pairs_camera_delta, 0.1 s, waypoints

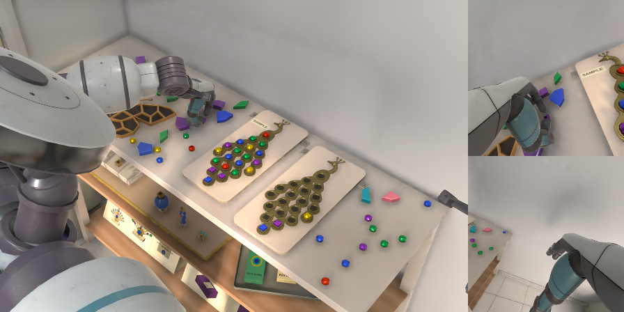R 460 186 983, 1 72 69, 77 -44 45, 119, tips 21 -14 152, 30 130 154, 6 130 155. L -94 -111 1666, 1 73 69, -39 64 -67, 8, tips 24 -38 133, 27 -78 135, 9 -54 93. Base. Camera 1083, -1 -72 -69

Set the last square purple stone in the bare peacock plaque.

R: position x=+0 y=+0 z=+0 | L: position x=+0 y=+4 z=+5 rotation rx=+0.6 ry=+0.0 rz=-0.1 grip=-4 thumb thumb_x=+0 thumb_y=-2 thumb_z=+0 index index_x=+1 index_y=+6 index_z=+0 middle middle_x=+0 middle_y=+0 middle_z=+0 | base forward=+0 left=+0 turn_left=+0.0
